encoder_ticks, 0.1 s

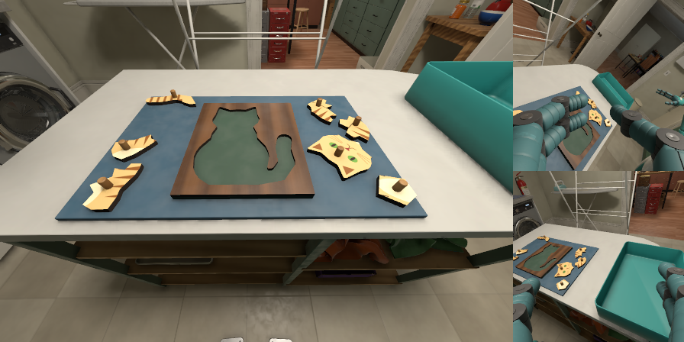R joints -21 42 82 119 -62 92 -121, 216 -500 331, 79 45 -42, 47 -88 -6, 126, tips 0 -75 146, 12 74 147, -12 74 147. L joints -2 99 19 106 -14 53 -125, 430 290 401, 37 -88 -29, -67 -47 58, 24, tips 0 21 145, 12 -20 146, -12 -20 146. Torso joints 473. Base. Head 0 50. Camera 185 0 240, 64 0 -77, 0 -100 0
1805,2525,2986,3405,1343,3093,667,126,0,-75,146,12,74,147,-12,74,147,2026,3177,2266,3250,1894,2646,629,24,0,21,145,12,-20,146,-12,-20,146,473,0,0,2048,2047,2617

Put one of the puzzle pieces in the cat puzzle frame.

1805,2525,2986,3406,1344,3093,668,126,0,-75,146,12,74,147,-12,74,147,2090,3120,2198,3193,1827,2688,786,27,0,22,146,12,-21,146,-12,-21,146,473,0,0,2048,2047,2617
